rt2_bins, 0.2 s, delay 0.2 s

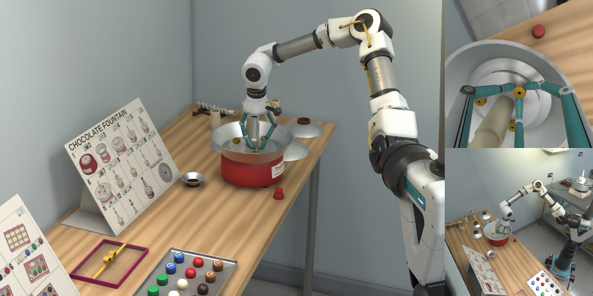R 308 -706 127, -6 -18 -98, 98 18 -9, 23, tips 0 -16 198, 16 9 199, -17 11 199. Base. Camera 751 1331 1078, -15 -90 -42, -99 16 0

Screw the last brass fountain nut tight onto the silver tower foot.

0 127 128 128 128 128 193 222 128 127 129 129 129 128 128 128 128 128 128 128
